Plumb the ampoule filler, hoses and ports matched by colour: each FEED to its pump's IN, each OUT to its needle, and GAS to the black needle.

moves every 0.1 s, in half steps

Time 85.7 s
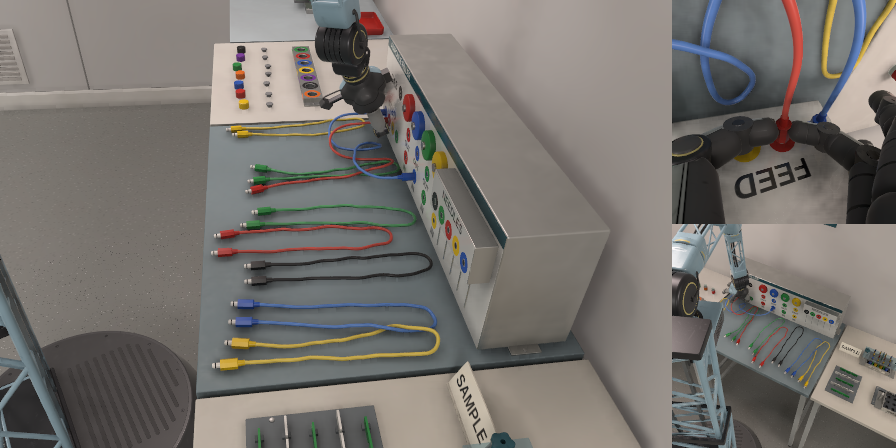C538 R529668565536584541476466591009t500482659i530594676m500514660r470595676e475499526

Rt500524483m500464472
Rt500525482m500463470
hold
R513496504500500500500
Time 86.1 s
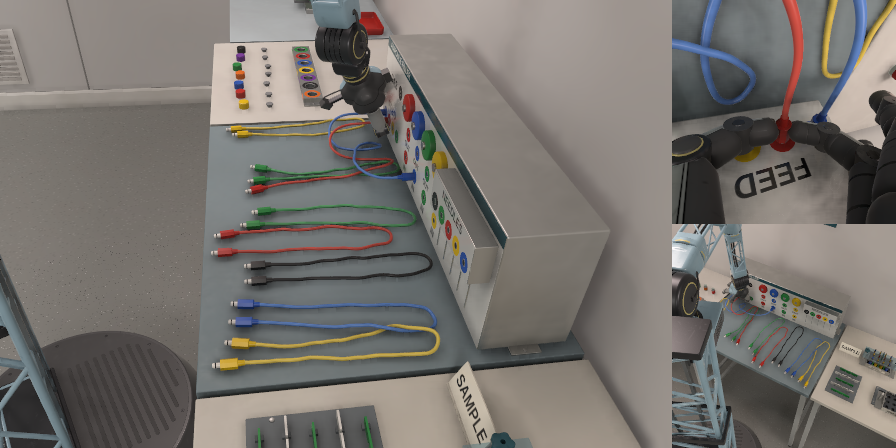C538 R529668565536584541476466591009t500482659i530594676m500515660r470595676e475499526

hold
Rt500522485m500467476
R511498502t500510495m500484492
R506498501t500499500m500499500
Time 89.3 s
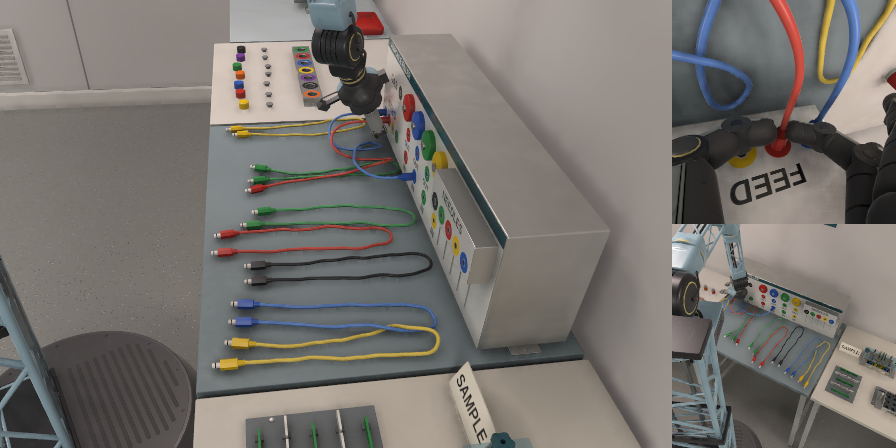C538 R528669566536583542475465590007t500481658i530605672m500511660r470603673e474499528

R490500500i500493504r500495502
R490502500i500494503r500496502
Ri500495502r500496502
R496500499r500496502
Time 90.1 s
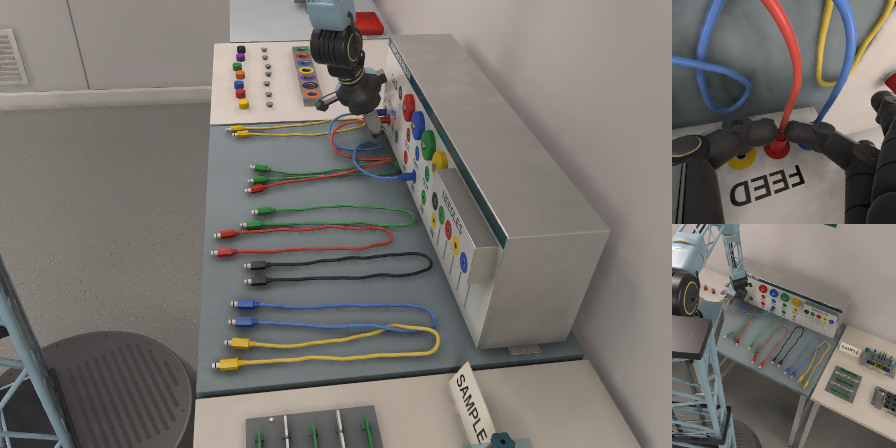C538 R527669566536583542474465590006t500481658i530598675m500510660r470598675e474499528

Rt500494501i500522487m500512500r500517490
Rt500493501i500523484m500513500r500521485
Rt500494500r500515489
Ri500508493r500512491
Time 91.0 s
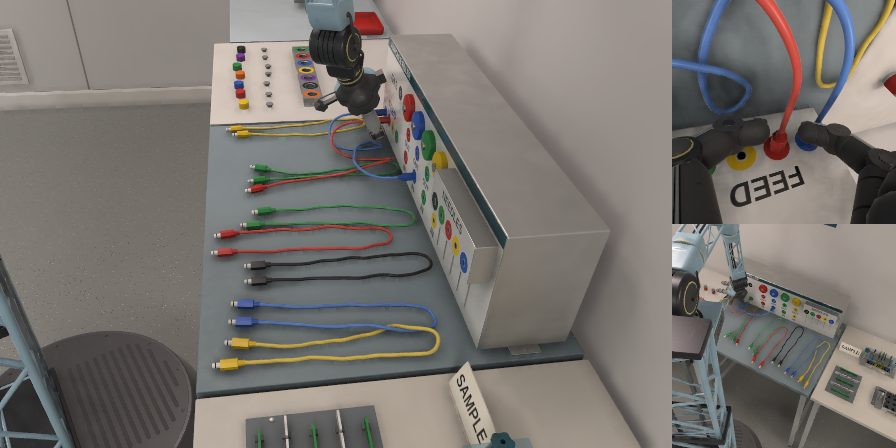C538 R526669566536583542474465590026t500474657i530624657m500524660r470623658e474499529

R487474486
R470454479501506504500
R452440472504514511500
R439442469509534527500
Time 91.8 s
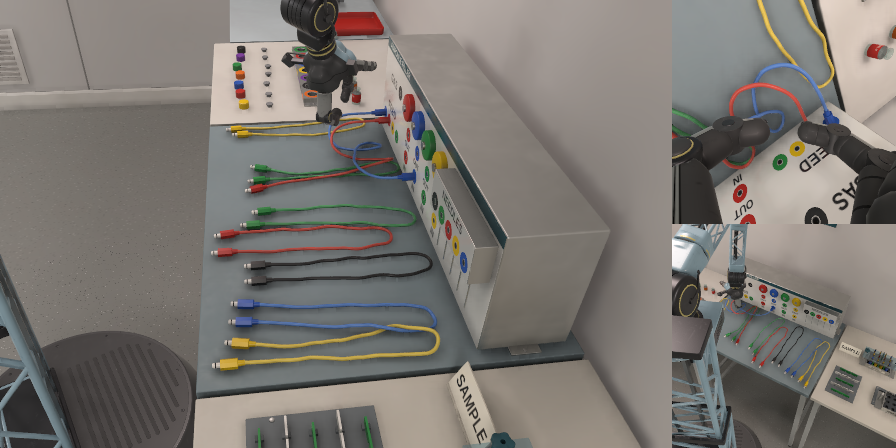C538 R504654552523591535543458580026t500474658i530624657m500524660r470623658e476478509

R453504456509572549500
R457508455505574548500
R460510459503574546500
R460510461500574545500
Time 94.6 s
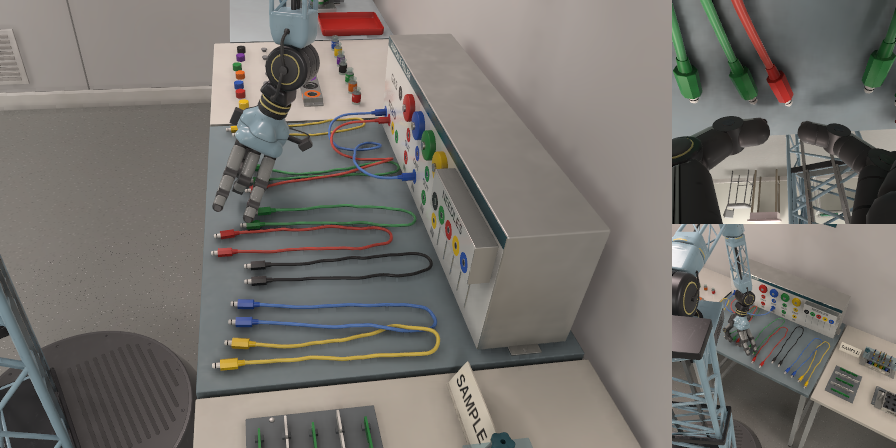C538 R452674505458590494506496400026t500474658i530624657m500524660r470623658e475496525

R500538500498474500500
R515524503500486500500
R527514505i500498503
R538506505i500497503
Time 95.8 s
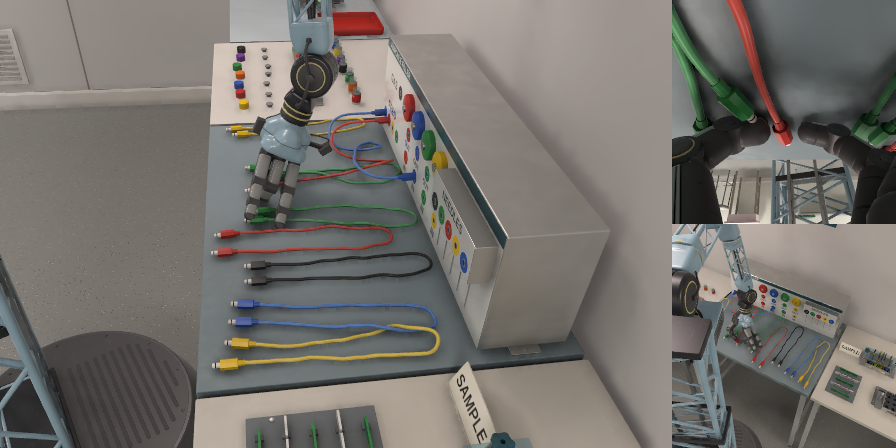C538 R463678507458590490514495401026t500475658i530625656m500524660r470623658e473503532

R500502500t500504500m500495500
R502502502
R502504502t500504500m500495500
Rt500503500m500495500
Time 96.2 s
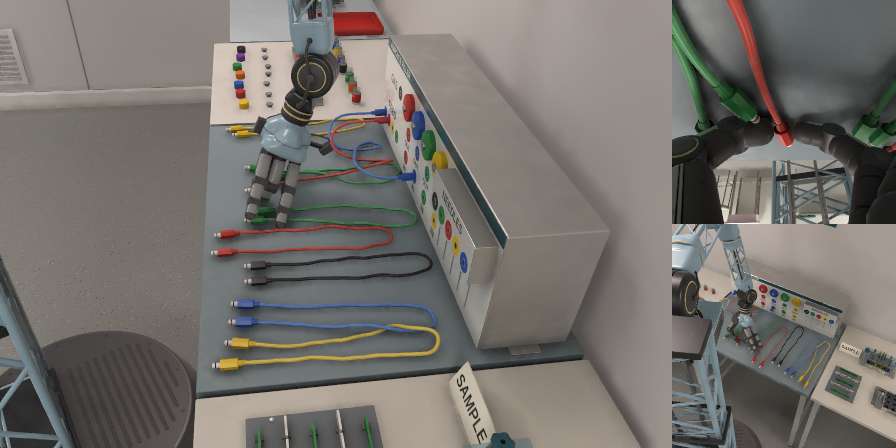C538 R463678507458590490514495401017t500478657i530626656m500518660r470623658e472503532

Ri500499501m500495500
Rt500503501m500495500
Rt500502499i500498502m500494497r500501499
Rt500512494i500494505m500479487r500498502
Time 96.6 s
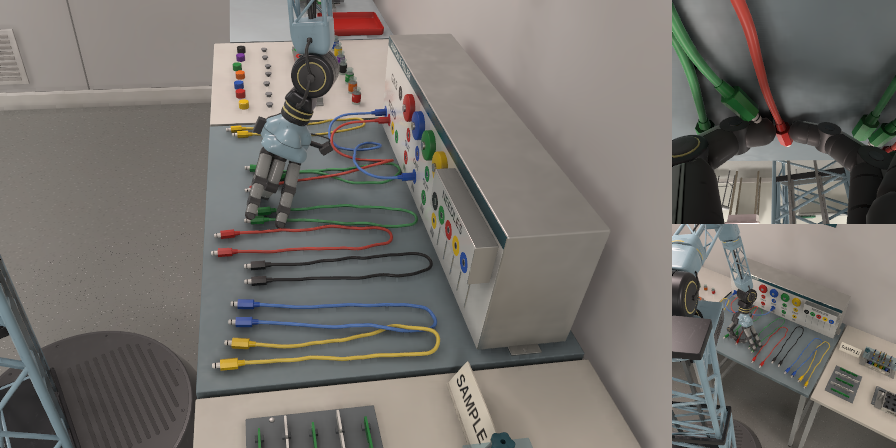C538 R463678507459590490514495401012t500480657i530626656m500515660r470623659e472503532

R498498500t500520488i500493506m500467476r500494505
R498490500t500523486i500493506m500465472r500491507
R498482500i500493506m500465472r500491507
R500476500t500521487i500492506m500465473r500493505
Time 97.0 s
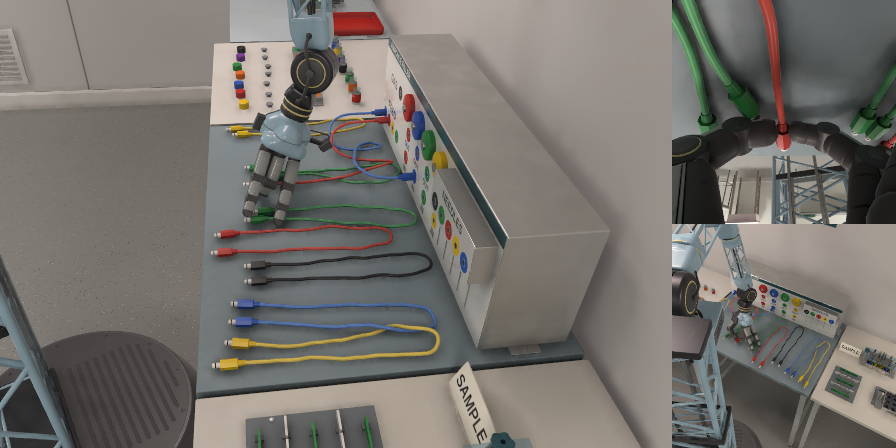C538 R463676507458590489514495401009t500482656i530619662m500514660r470611669e472501533

R502482500t500518490i500492506m500469478r500495503
Rt500515492i500492506m500473482r500494504
Rt500512494i500492505m500477486
R498500500t500511495i500492505m500480488r500502499
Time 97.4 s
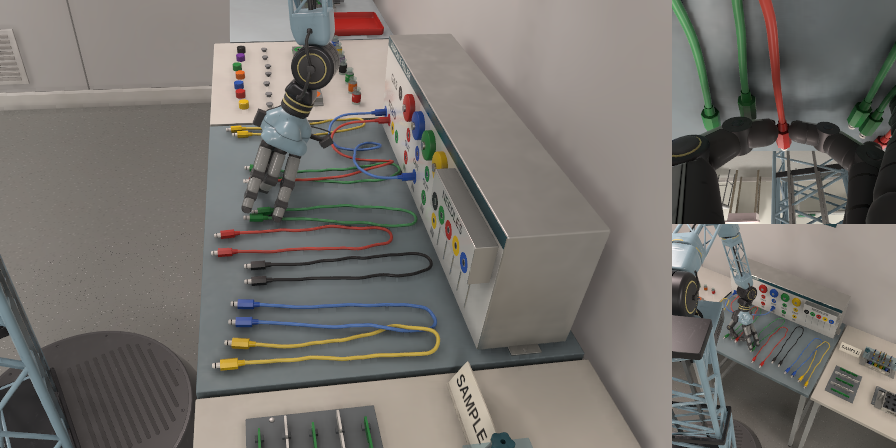C538 R463674507458590490514495401009t500482657i530609669m500514661r470603674e472499533

Ri500492505r500504498
Ri500492505
Ri500492505r500503498
R500494500t500514492i500494503m500475484r500501499
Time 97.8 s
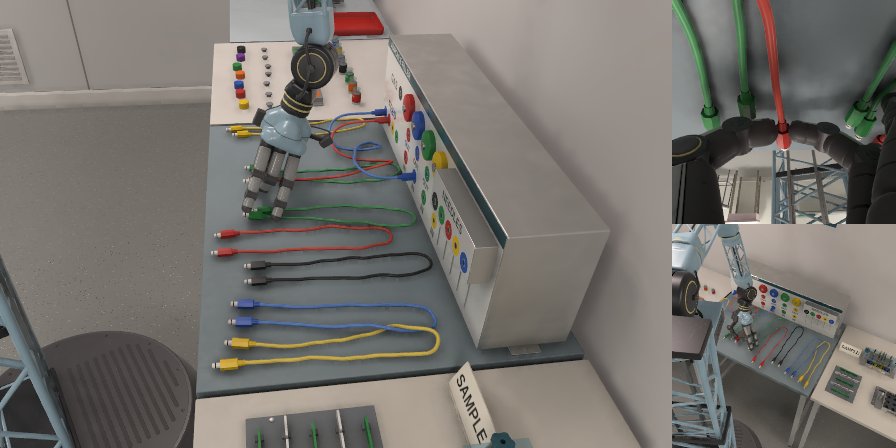C538 R463674507459590489514495401009t500482657i530604672m500514661r470606671e471499533

R502476502502498502500t500516491m500472481
R506456501508488499500t500518490m500470479r500499501
R513444502519464494500t500515492i500494502m500475483r500495503
R517444503531440490500t500513493m500477485r500496502
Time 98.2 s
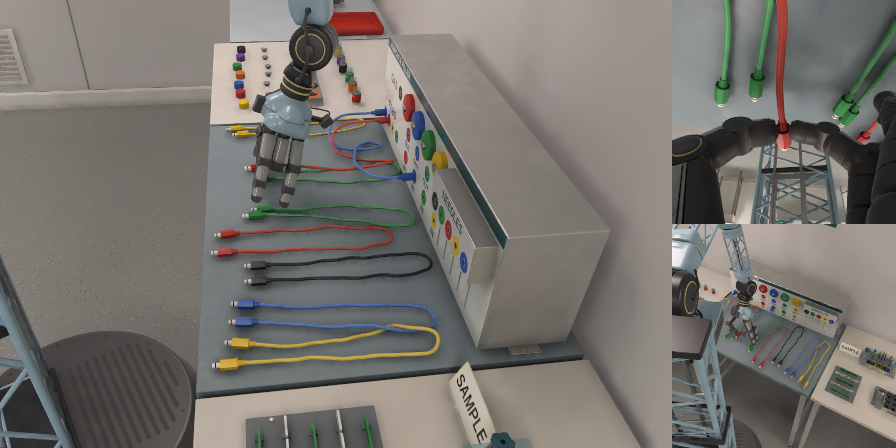C538 R465664508463593491533504406009t500482657i530596675m500514661r470604673e471489529

R527454505534426485500t500515491i500495502m500473482r500499500
R538466507534422484500t500517490m500470479r500500499
R541476511530420484500t500519488m500467475r500498501
R541482511527418483500t500522486i500501500m500464472r500496502
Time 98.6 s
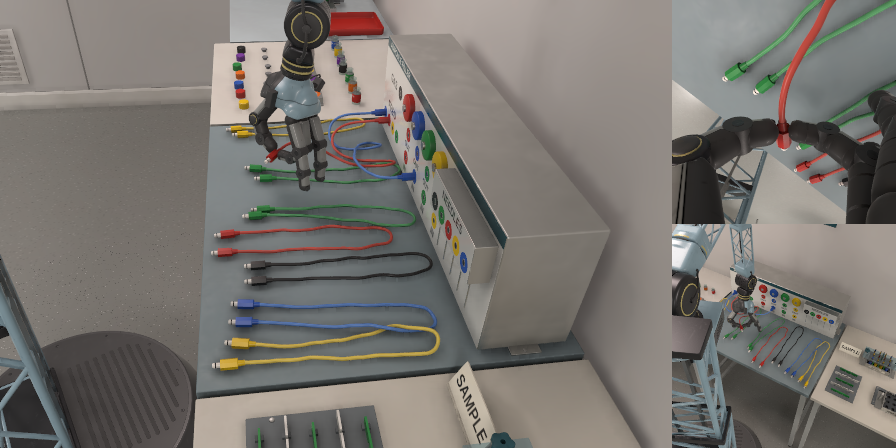C538 R474657510479598497582516445008t500482657i530593677m500514661r470602673e474476514

R540486509525418479500t500523485m500463469r500495502
R540490507520418478500
R538492509516416477500m500462469r500497501
R537494511514416475500r500497501
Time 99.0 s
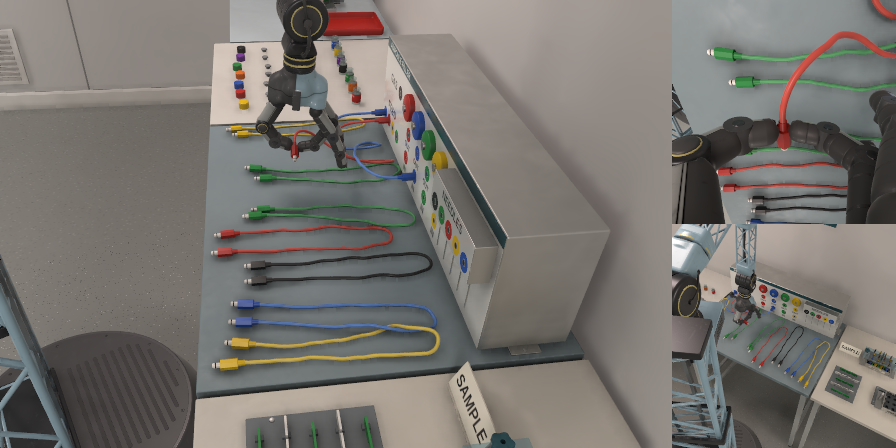C538 R483655512496600503600504508008t500483657i530595676m500514661r470597675e476471503

R538494509509418474500
R538494507505418473500
R536494509503416471500
R539494511498416470500
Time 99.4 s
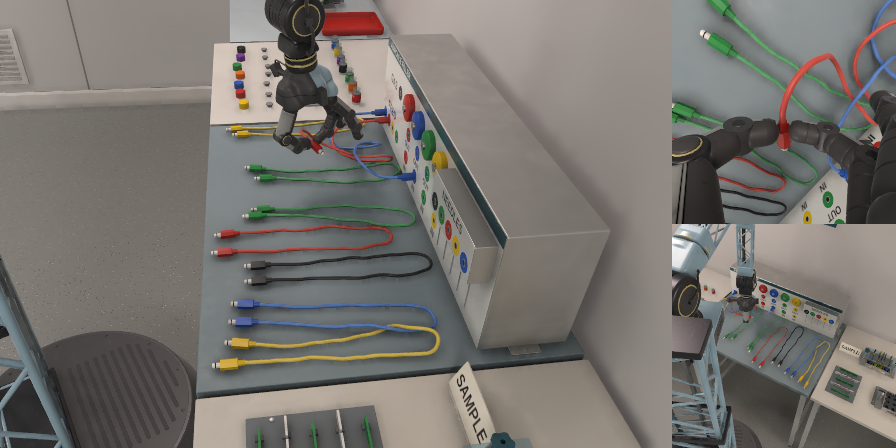C538 R492654514513599510573484566008t500483657i530595676m500514661r470595676e475470503

R542494508494418469500
R543498510490420467500
R545500512487420466500
R549504513483422464500
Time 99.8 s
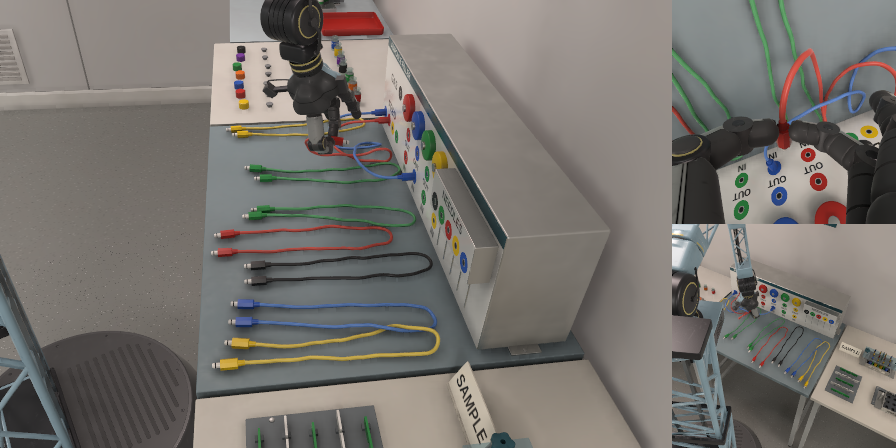C538 R502654517529594516515479597008t500483657i530595676m500514661r470595676e471474520

R557514512481424463500
R568528514482436467500
R574548515488466480500
R570560513
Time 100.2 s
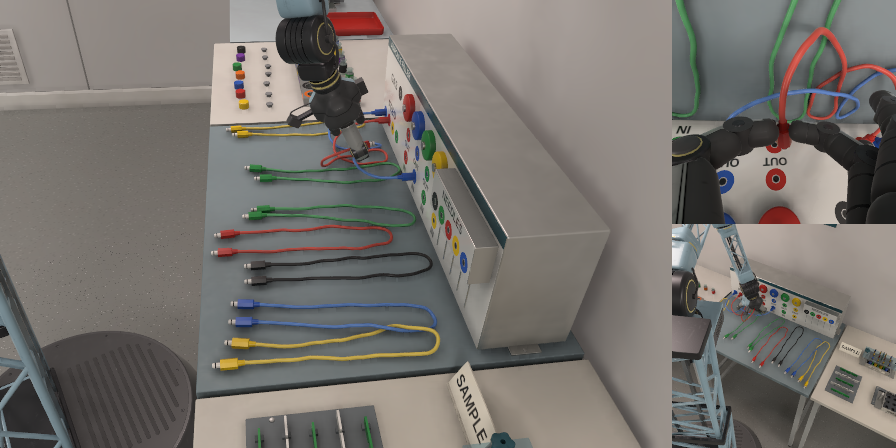C538 R516661520539590520475490596008t500483657i530595676m500514661r470595676e466488537

R550554507
R529538503500500498500
R510518500
hold
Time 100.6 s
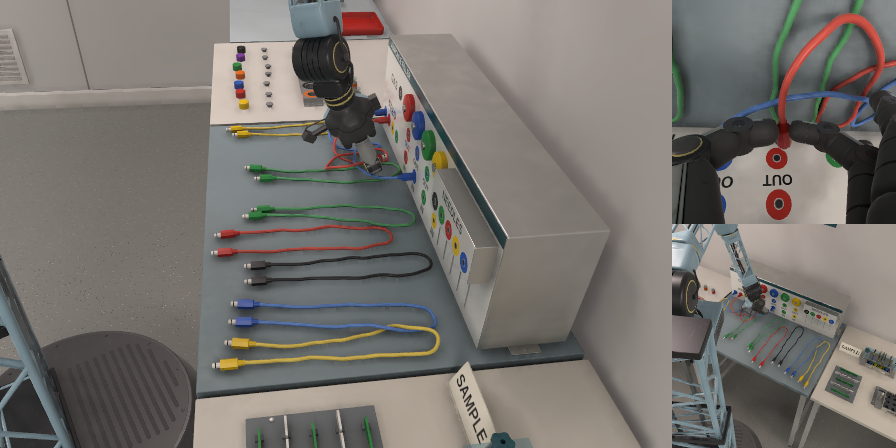C538 R522668521539590520474490596008t500483657i530595676m500514661r470595676e469497536

Rt500519488i500497501m500466474r500497501
R500500500t500516490i500494502m500470479r500492503
R506502501500502502500t500513493i500493503m500475484r500492503
R524504500500500508500t500510495i500496502m500479487r500496502
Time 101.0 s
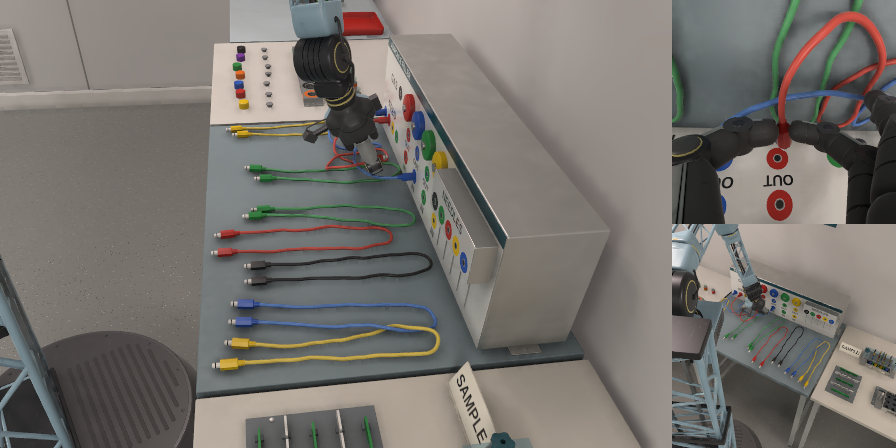C538 R523669521538590519475490596009t500483657i530589679m500514661r470588679e469497536

R542504498500498510500i500501500r500502500
R545502500499500506500t500512493i500504498m500477485r500505498
R533500504t500515492m500474483
R522498506t500511494i500502499m500479487r500502499
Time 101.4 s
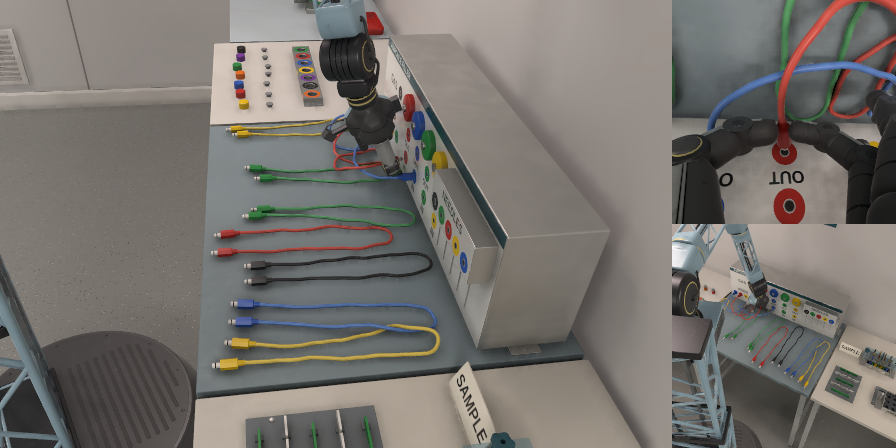C538 R531669521535592519475490596009t500482657i530592677m500514661r470592677e474496526

R514498501i500502499r500502499
R510500498
R509500502
R507498503t500512494m500478487r500501500
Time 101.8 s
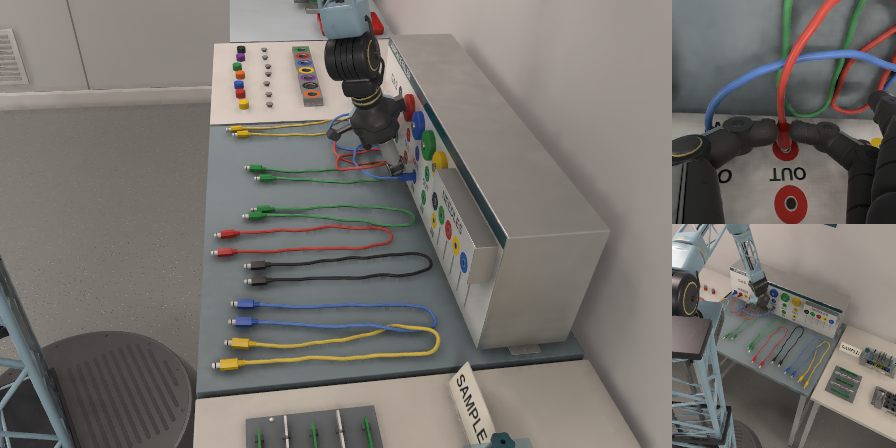C538 R533669522535592519475490596009t500482658i530593677m500514661r470593677e475496524

R508496500t500514492i500501500m500475484r500501500
Rt500517490m500471480r500501500
R508496500t500519488m500468476
R510496500t500521487m500465473
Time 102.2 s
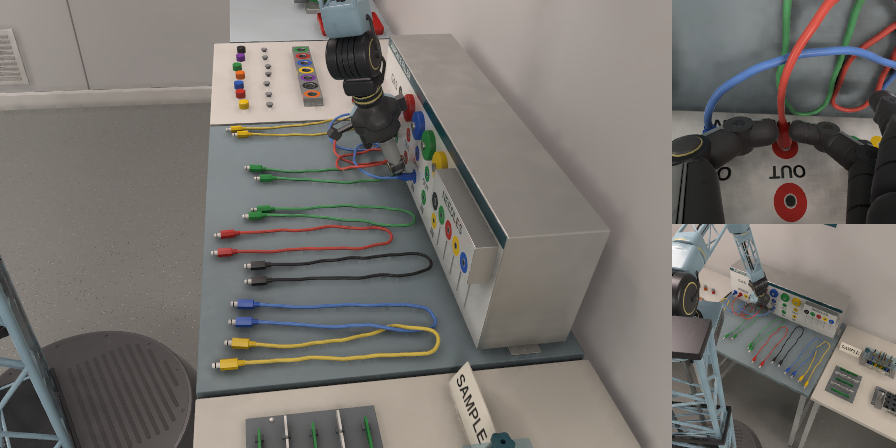C538 R533669522534592519475490596008t500483657i530594677m500515661r470594676e476496524

R514496501t500523485m500462469
R520496500
R525496501
hold
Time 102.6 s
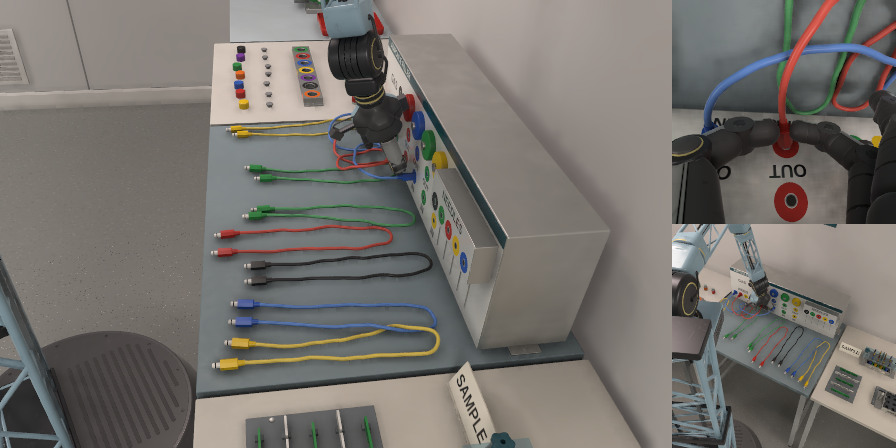C538 R534669522534592519474490596008t500483657i530594677m500515662r470595676e476496522

hold
R514496501t500520486m500464472
R508498500t500510495m500481490
R504498499t500499500m500499500
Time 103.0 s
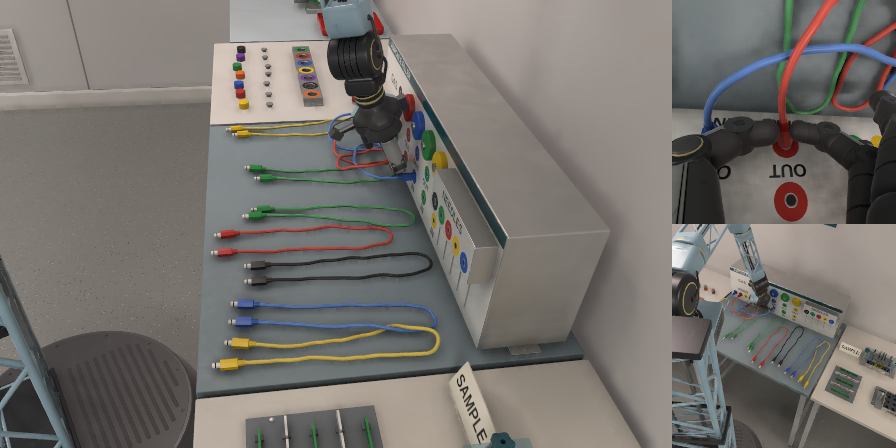C538 R534669522534592519474490596008t500483657i530594677m500515662r470595676e476496523

R500500498m500500501
R491500498m500501500
R483500497t500499499
R481502506503500495500t500498500m500501499
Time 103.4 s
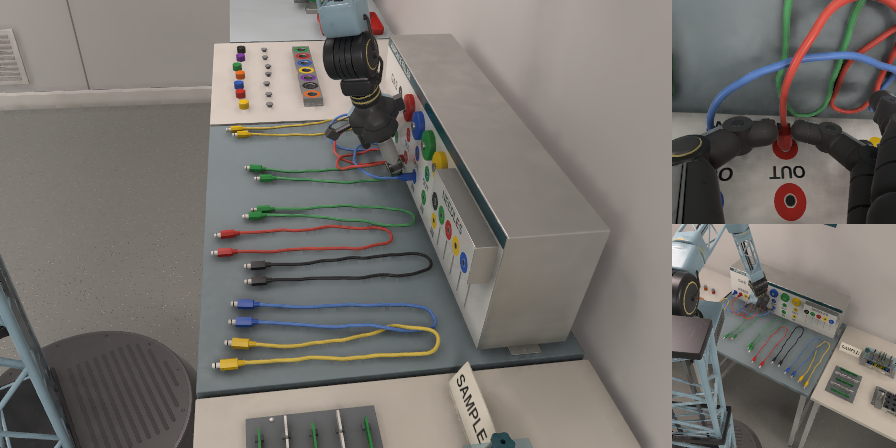C538 R532668521535592519475489596011t500482657i530594677m500517662r470595676e475495525

R484502513504500489500t500498500
R492502512t500499500i500510495m500502499r500510495
Ri500517491r500517491
Rt500500501i500517490r500517490
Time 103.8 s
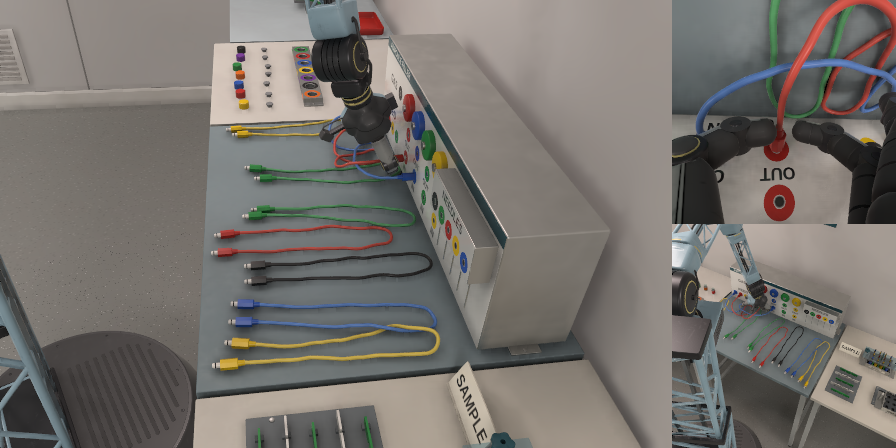C538 R530669523539590521475489596014t500481657i530606671m500518661r470606671e472498532

Ri500512493r500512493
Rt500501501i500516487m500497499r500516488
R500502500t500505500m500493499
R501506496i500508493
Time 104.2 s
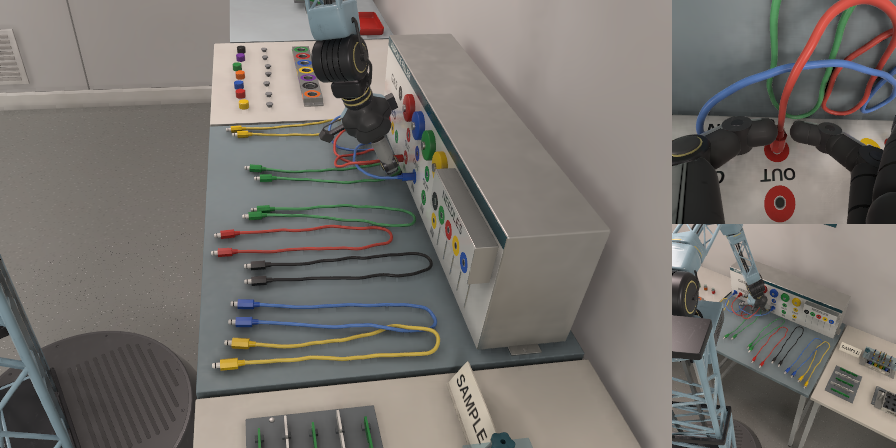C538 R530669523539590520475489596009t500483658i530619662m500515661r470623659e472498532

R503504495m500494499
Rt500504500m500495500
R503496504t500500499i500503497m500498499
R505494505t500502498i500499500m500494497r500498502
